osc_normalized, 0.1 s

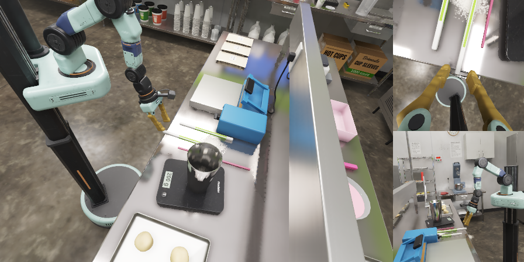R 290 -197 56, 29 -29 -91, -71 -71 0, 36. Camera 103 -707 649, 37 54 -75, 88 -46 11

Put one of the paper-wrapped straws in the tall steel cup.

[0.015, -0.019, -0.059, 0.000, 0.000, 0.000, 0.28]
